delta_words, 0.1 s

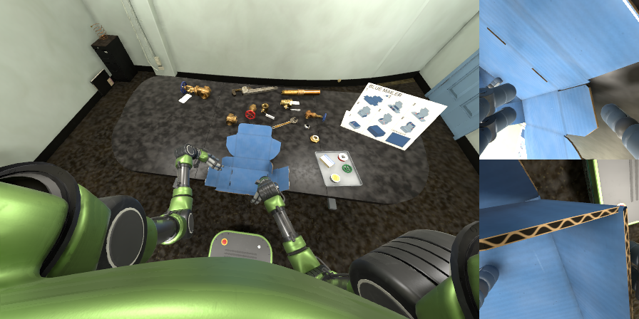R 102 876 301, -20 98 5, -33 -2 -94, 109, tips 0 -64 145, 12 63 147, -12 63 147. L -125 841 465, 75 66 -8, -32 47 82, 76, tips 0 47 145, 12 -46 147, -12 -46 147. Base. Camera 1645, 0 86 50, 100 0 0

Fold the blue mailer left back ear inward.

R down 11 near 2 tipnear 4 tipleft 1 open 1t500499500i500500500m500500500 L left 1 down 16 away 10 tipaway 6 cw 7 close 1t500500500i500500500m500500500 B500500500
